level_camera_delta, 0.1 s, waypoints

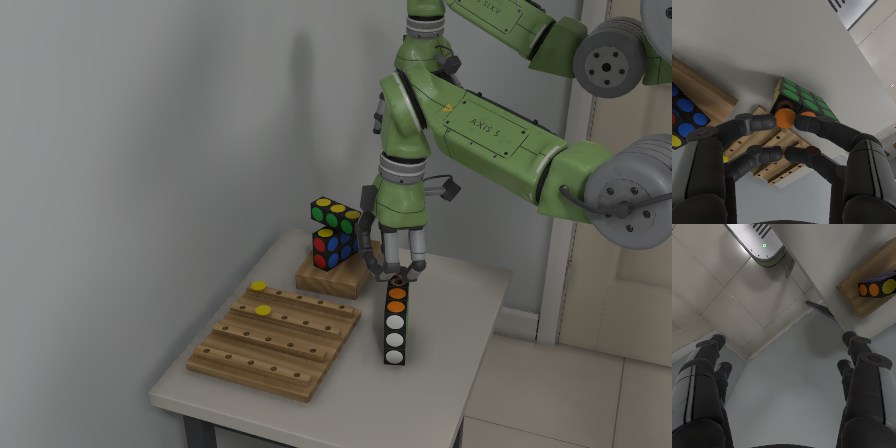R 132 552 1240, 0 100 0, -88 0 -48, 126, tips 18 -74 147, 18 74 147, -18 74 147, -18 -74 147. L 54 631 909, -13 99 -5, 34 0 -94, 16, tips 18 17 131, 18 -16 131, -18 -8 128, -18 9 128. Base. Camera 1518, -1 52 86, 100 2 0

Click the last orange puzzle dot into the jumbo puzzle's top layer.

R500500501m500500500 L502505501499499500486t500496498i500506496m500500500r500500500 B500500500
